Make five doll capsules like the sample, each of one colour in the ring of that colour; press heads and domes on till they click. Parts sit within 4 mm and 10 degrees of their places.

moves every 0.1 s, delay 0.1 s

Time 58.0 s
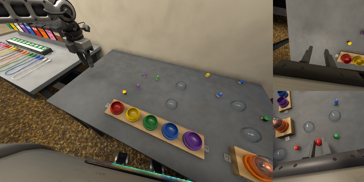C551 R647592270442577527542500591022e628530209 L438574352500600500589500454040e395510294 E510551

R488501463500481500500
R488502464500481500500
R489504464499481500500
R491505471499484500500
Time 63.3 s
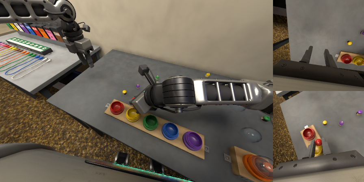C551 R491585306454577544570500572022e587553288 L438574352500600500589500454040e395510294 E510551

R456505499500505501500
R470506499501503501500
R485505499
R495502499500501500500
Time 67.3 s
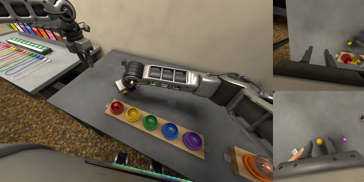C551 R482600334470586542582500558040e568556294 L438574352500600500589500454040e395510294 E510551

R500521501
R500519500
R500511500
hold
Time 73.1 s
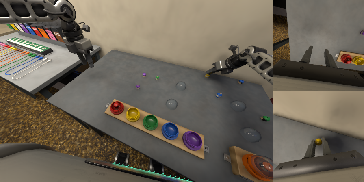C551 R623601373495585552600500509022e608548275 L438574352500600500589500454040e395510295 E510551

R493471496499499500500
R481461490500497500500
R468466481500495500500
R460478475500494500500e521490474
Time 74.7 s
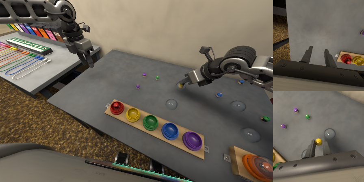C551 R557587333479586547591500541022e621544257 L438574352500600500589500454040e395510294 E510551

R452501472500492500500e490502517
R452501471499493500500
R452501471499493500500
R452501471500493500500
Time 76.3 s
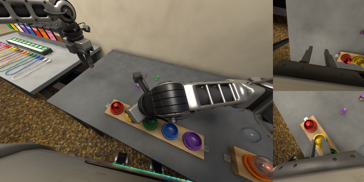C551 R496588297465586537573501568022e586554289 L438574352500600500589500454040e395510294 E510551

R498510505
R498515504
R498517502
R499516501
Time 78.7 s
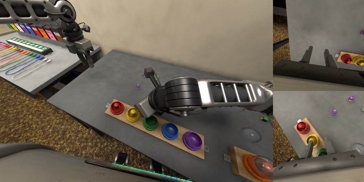C551 R507586302467585542578500563040e597552283 L438574352500600500589500454040e395510294 E510551

R555503519503509501500
R556504519503509501500
R556504520503510501500
R556505520503510502500
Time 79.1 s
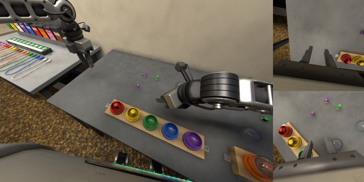C551 R534586312472582550587500549040e619548259 L438574352500600500589500454040e395510294 E510551

R555505519503510502500
R556505519503510501500
R556504520503510500500e513486466
R556504520503510501500
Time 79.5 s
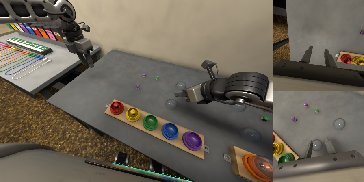C551 R554588319477579556593500538040e625545245 L438574352500600500589500454040e395510294 E510551

R556503519503510501500
R556504518503510501500
R556504519503510500500
R556504519503510500500
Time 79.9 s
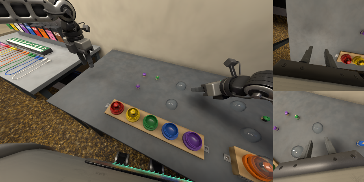C551 R581590328485576563597500522040e629540232 L438574352500600500589500454040e395510294 E510551

R556504519503509500500
R556504519503509500500
R556504519503510500500
R556504519504510500500
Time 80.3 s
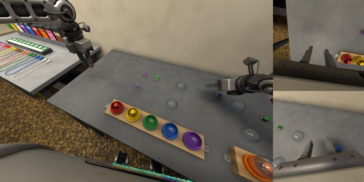C551 R602591335493574567599500511040e629539231 L438574352500600500589500454040e395510294 E510551

R556504519504510500500
R556504519503510500500
R556504518503510500500e498502514
R556504518503510499500
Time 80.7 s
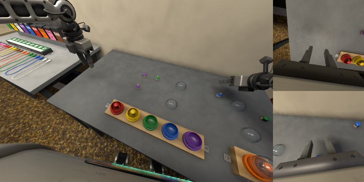C551 R626593343503570571600500496040e629541233 L438574352500600500589500454040e395510294 E510551

R556503518503510499500
R556505519503510499500
R556506519503510499500
R554507518503509499500
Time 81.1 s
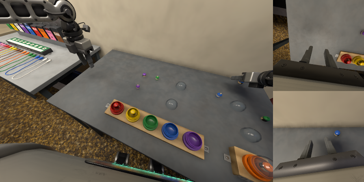C551 R650595351513567573598500482040e627544242 L438574352500600500589500454040e395510294 E510551

R544509514503508499500
R530510510502506499500
R515507505
hold
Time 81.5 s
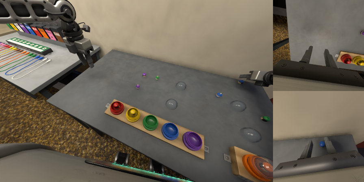C551 R670599357523564573596500470040e620550257 L438574352500600500589500454040e395510294 E510551

hold
hold
R500512500
R500523500
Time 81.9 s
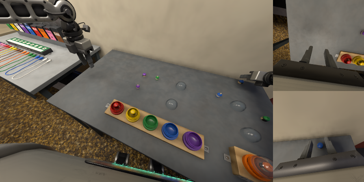C551 R670599357523564573595500470040e620550257 L438574352500600500589500454040e395510294 E510551

R499521500
R500511500
R500504500
R500502500
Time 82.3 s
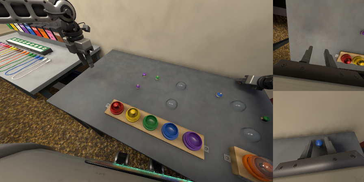C551 R670606357523564573595500470040e617553259 L438574352500600500589500454040e395510294 E510551

hold
R500500500500500500460
hold
hold
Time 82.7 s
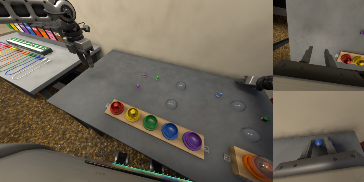C551 R670607357523564574596500470023e617554260 L438574352500600500589500454040e395510294 E510551

hold
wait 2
R496483498500498500500
R491467494500496500500
R479465484500490500500
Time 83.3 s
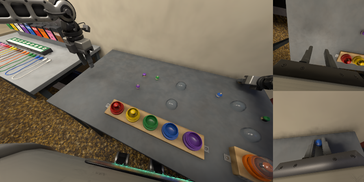C551 R669602357522564574596500472022e621550254 L438574352500600500589500454040e395510294 E510551

R467475476500485500500
R461486472500482500500
R459492472500480501500
R458496472500480501500
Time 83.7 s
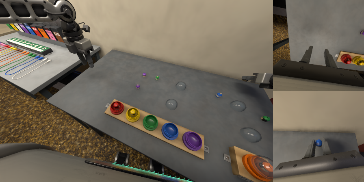C551 R658593348509564576599499489022e627545240 L438574352500600500589500454040e395510294 E510551

R459498471500480501500
R459499471500480500500
R459500471500480500500
R459501471500481501500
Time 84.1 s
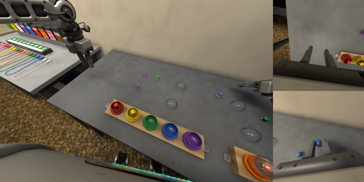C551 R641592336487564576599500517022e629541226 L438574352500600500589500454040e395510294 E510551

R461502471500481501500
R468505476500484500500
R478507483501489500500
R488505491500494500500
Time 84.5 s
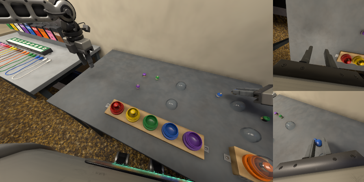C551 R625593324468564570591500542022e629536219 L438574352500600500589500454040e395510294 E510551

hold
hold
hold
R495503512
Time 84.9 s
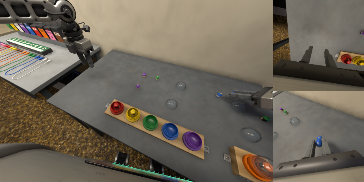C551 R622594322464564568589500547022e629535217 L438574352500600500589500454040e395510294 E510551

R489505522
R489507521
R494507514
R497507507
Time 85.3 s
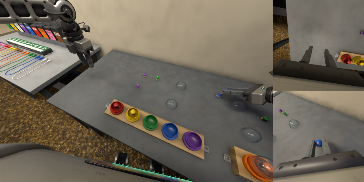C551 R618596328464564568588500547022e629540222 L438574352500600500589500454040e395510294 E510551

R499507503
R500508500
R500508500
R500509500
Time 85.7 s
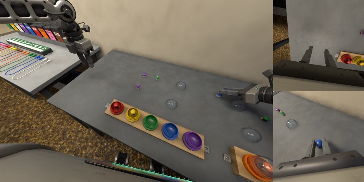C551 R618599330465564568589500546022e629542225 L438574352500600500589500454040e395510294 E510551

R500509500
R500507499500500500500
hold
hold
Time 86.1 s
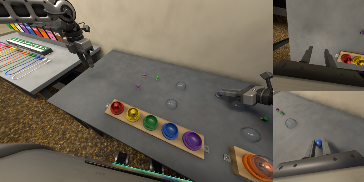C551 R618601331464563569589500546022e629543225 L438574352500600500589500454040e395510295 E510551

R496490497499498500500
R490474494499496500500
R477465487500491500500
R464471479500485500500
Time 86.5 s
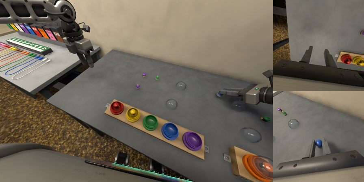C551 R616596329463564567587500549022e629540223 L437574352500600500589500454040e395510294 E510551

R457481475500482500500
R455488473500481500500
R454493472500481501500
R455495472500481501500
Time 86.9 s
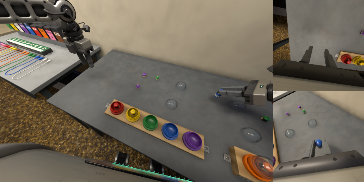C551 R597587318446564555571500570022e629534217 L438574352500600500589500454040e395510294 E510551

R455496473500481500500
R456495472500481500500
R456496472500481500500
R456496472500481500500
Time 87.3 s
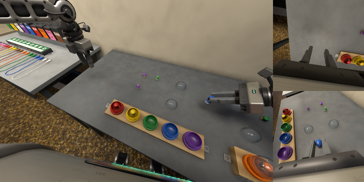C551 R580585307435564540552499585022e629533216 L438574352500600500589500454040e395510294 E510551

R456496472499481500500
R457496472499482500500
R457497472500482501500
R457498472500481501500
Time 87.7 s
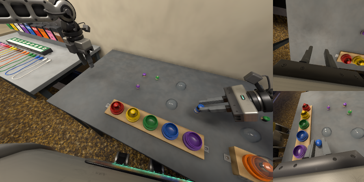C551 R559583294426564519524500597022e629536220 L438574352500600500589500454040e395510294 E510551

R457501471500481500500e499515520
R459505473500482500500e498515524
R468509478500486500500
R478512485500490500500
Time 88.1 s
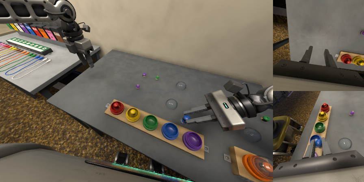C551 R543584284423564500500500600022e629541226 L438574352500600500589500454040e395510294 E510551

R489508492500495500500
hold
R500500500
hold
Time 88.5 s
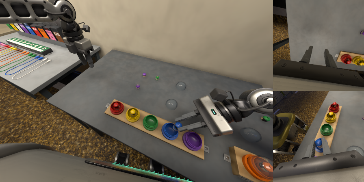C551 R537587279423564493491500600022e628545230 L438574352500600500589500454040e395510294 E510551

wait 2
R495505500
R491510501
R492514500
R496517500
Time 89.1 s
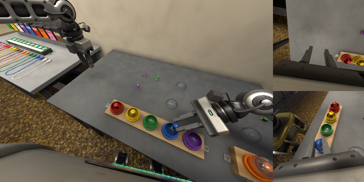C551 R535589279423564493491500600022e628547232 L438574352500600500589500454040e395510294 E510551

R499516500
R500512500
R500508500
R500505500
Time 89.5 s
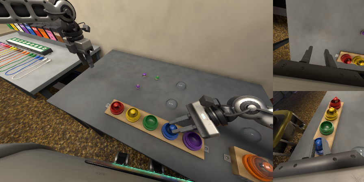C551 R534596279423564493491500600022e627549233 L438574352500600500589500454040e395510294 E510551

hold
R500501500
hold
hold
R500500500
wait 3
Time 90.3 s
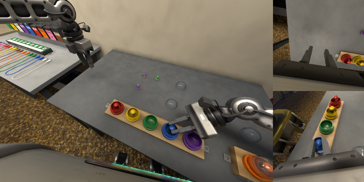C551 R534597280423564493491500600022e627550233 L438574352500600500589500454040e395510294 E510551

R500500500500500500510
R500500500500500500503
R500500500500500500504
hold
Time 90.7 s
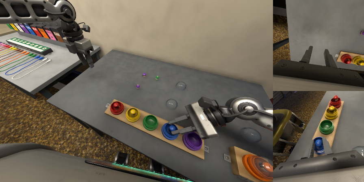C551 R534597280423564493491500600025e627550233 L438574352500600500589500454040e395510294 E510551

hold
hold
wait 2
R506484501500501499500
R514469502500503497500
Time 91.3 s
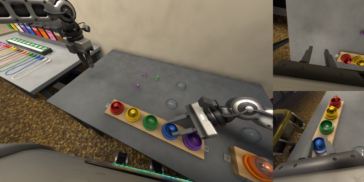C551 R535594280424564494492500600036e627548232 L438574352500600500589500454040e395510294 E510551

R531471505500508493500
R546483507500512490504
R555495509499514489500
R558503510499514488500
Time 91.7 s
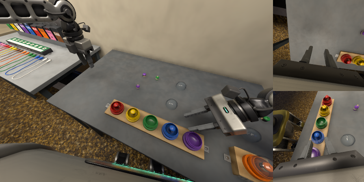C551 R552586282432574505507500600040e629536220 L438574352500600500589500454040e395510294 E510551

R559507509498514488500
R559508509498515488500
R558509508497515488500
R558509508496515488500
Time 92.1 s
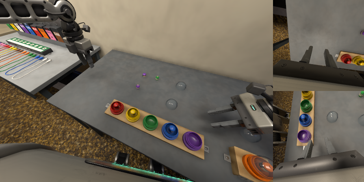C551 R577589286448584515529500596040e628528211 L438574352500600500589500454040e395510294 E510551

R559508508495515488500
R559507507495514488500
R559507507495514488500
R559508507494515489500
